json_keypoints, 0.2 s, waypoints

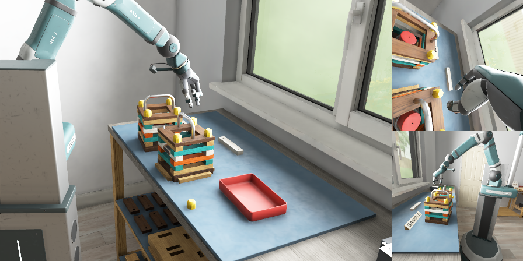R 324 -486 238, -28 -21 -94, 83 -54 -12, 19, tips 15 23 124, 16 71 125, 6 43 74. Base. Camera -1079 -396 714, 92 -7 -38, -6 -100 3
{"arm": {"points": [357.4, -460.7, 350.3, 307.7, -475.9, 240.4, 340.1, -497.0, 235.6], "thumb": [14.8, 23.4, 123.9], "index": [15.7, 71.2, 125.3], "middle": [6.1, 43.3, 74.5]}, "base": [0.0, 0.0, 0.000]}

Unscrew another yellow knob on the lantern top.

{"arm": {"points": [360.1, -459.2, 324.3, 311.0, -474.5, 214.2, 343.6, -495.7, 209.5], "thumb": [14.5, 23.1, 123.9], "index": [15.6, 71.8, 125.0], "middle": [6.0, 43.4, 74.6]}, "base": [0.1, 0.0, 0.000]}
